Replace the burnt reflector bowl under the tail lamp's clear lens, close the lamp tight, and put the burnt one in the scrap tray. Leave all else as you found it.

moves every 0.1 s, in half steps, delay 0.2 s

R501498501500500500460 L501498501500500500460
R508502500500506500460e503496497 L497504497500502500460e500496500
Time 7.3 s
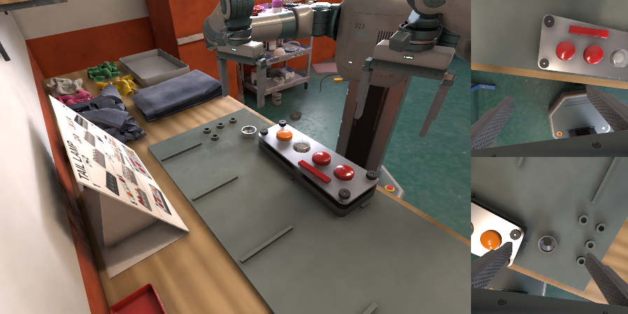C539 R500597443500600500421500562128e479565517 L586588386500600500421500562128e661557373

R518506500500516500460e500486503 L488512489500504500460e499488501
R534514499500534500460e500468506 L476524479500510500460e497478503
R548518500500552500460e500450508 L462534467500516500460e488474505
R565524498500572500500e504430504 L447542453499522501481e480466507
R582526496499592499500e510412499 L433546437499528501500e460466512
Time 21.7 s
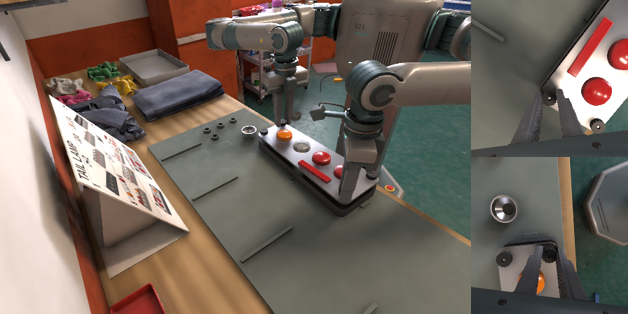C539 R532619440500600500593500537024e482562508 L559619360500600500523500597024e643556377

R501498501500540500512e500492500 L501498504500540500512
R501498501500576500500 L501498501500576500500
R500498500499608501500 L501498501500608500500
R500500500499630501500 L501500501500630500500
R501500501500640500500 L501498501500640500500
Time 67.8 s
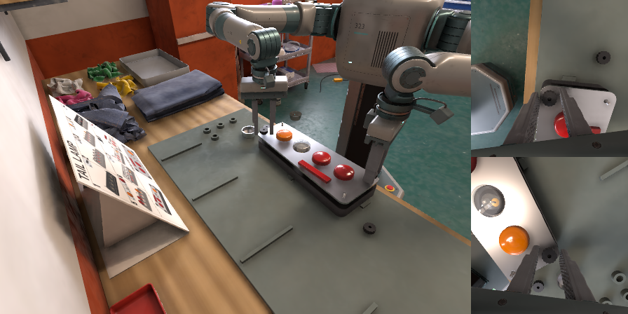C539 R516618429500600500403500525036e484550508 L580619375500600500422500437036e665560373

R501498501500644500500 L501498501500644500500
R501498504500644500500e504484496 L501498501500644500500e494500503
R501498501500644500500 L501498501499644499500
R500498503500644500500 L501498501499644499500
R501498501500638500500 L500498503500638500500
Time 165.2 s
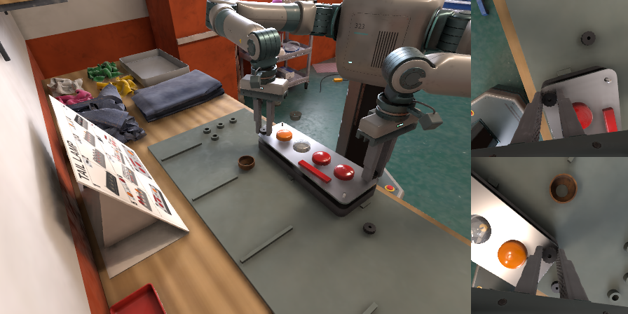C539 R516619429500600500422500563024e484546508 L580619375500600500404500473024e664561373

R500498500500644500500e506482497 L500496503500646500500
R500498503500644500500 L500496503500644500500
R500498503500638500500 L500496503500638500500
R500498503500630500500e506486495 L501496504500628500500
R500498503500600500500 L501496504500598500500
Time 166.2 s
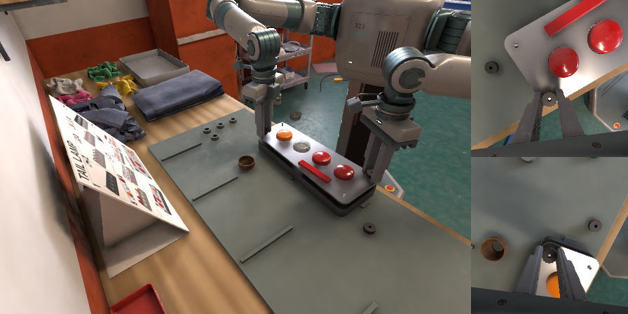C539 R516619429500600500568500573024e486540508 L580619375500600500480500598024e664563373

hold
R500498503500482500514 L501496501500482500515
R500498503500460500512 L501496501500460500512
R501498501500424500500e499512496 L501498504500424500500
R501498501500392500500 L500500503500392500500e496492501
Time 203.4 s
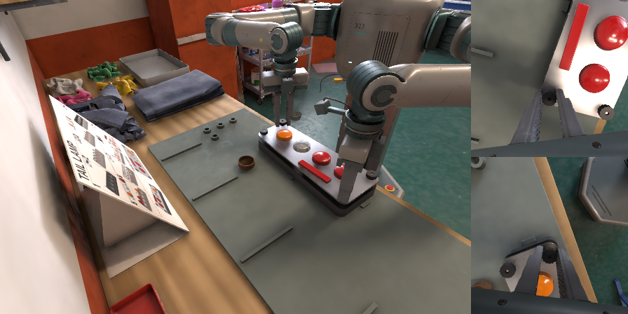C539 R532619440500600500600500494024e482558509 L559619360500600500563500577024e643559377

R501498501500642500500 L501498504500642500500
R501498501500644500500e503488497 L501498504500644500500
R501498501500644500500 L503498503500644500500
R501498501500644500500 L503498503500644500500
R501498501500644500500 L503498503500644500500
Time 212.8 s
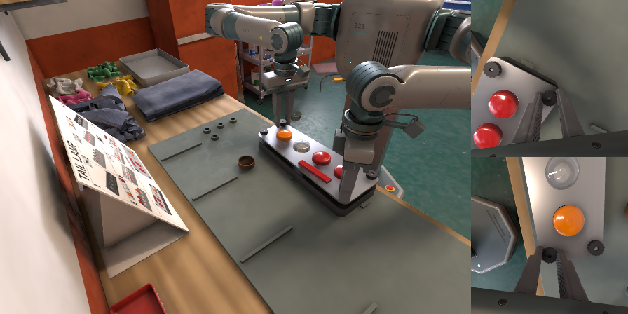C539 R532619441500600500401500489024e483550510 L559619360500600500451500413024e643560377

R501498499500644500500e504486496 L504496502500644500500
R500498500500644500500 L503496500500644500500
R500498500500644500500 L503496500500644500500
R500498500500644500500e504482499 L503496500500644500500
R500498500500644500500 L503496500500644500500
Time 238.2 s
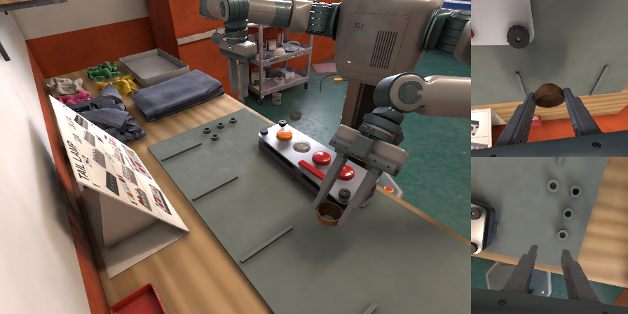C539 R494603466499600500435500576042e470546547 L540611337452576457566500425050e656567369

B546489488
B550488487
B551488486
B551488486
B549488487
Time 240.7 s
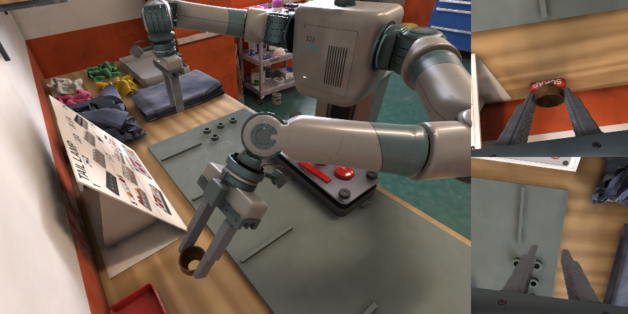C539 R446603448500600500443500582042e430546531 L475612313448577462559500419050e595567337

L408512443
L405522442
L414532446
L437542460
L460546474
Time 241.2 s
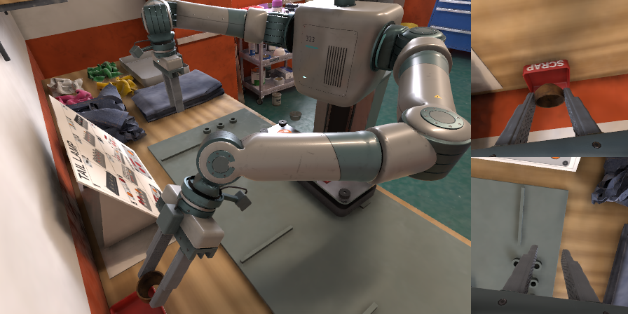C539 R445604448500600500443500582042e430546531 L456616301449577463559500419050e575569345

L482552486
L495554494
L501548499
L503538500
L504524502
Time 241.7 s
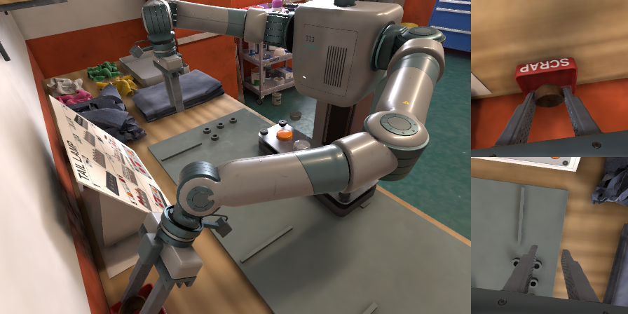C539 R446604449500600500443500582042e430546531 L451627297448577462559500419050e568575349

L503514500
hold
hold
hold
hold
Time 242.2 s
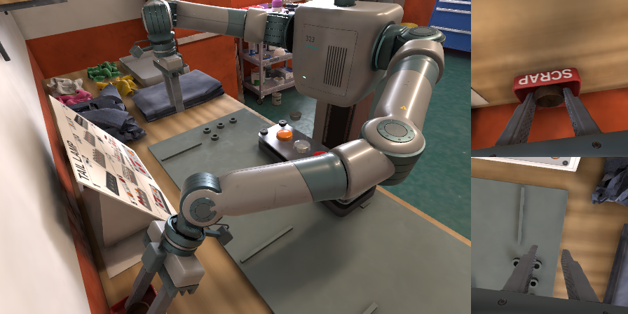C539 R445604449500600500443500582042e430546531 L451630297448576462559500419050e568577349

hold
L504502502
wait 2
L504502502501500499514
L504502502501500499509
L501496501500500500500
L501486501
L503474503
L504462502
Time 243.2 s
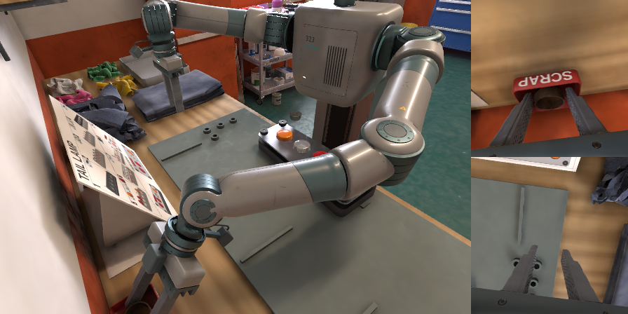C539 R445604448500600500443500582042e430546531 L451631297448577462559500419059e568577349

L504452502
L506444500
L510438505
L525434515
L541428528
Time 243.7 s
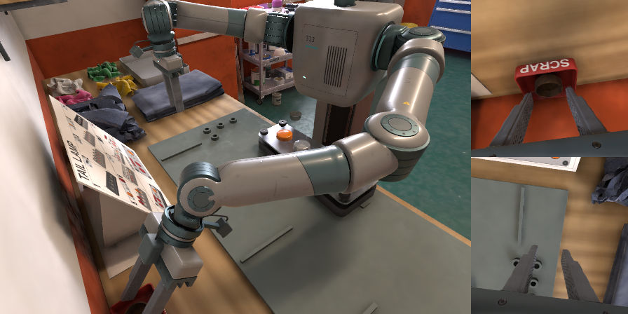C539 R445604449500600500443500582042e430546531 L451622298448577462559500419059e569572348

L561432542
L578438554e579468462
L586448560e586472464
L586458560e578476470
L576466552
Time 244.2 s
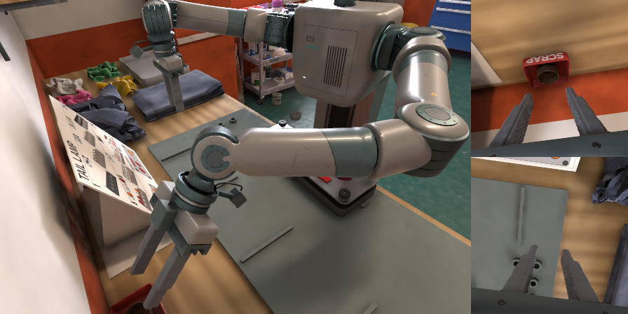C539 R446603449500600500443500582042e430545531 L462609305448576461559500420059e583565341

L564472545
L546474534
L533480524
L520488514
hold
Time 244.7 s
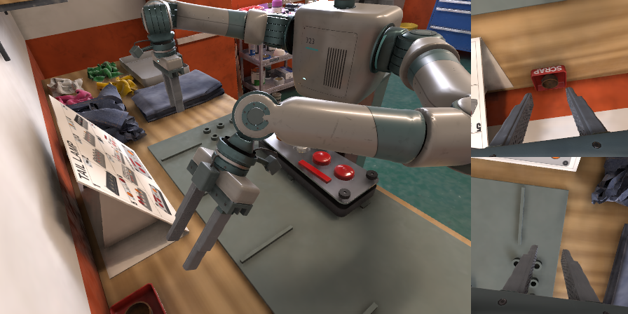C539 R446603448500600500443500582042e430546531 L475602315448576461559500419059e595562337

L505496503
hold
hold
hold
hold
hold
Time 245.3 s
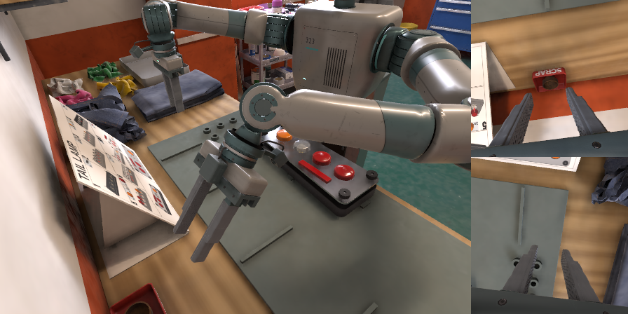C539 R446604448500600500443500582042e430546531 L477601316448577462559500419059e596561337

L501496501
hold
hold
hold
hold
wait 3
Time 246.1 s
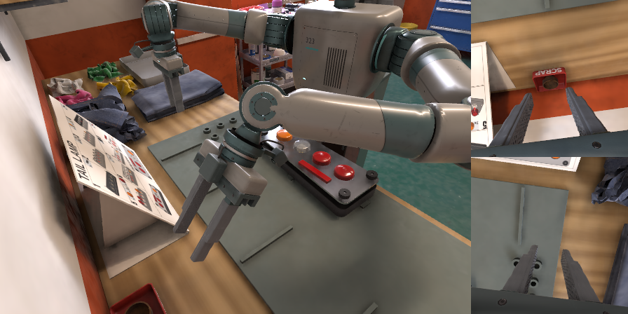C539 R446604448500600500443500582042e430546531 L477601316448577462559500419059e596561337

hold
hold
hold
hold
hold
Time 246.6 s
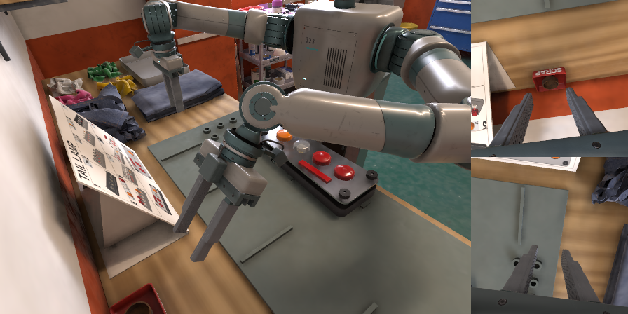C539 R446604448500600500443500582042e430546531 L477601316448577462559500419059e596561337

done
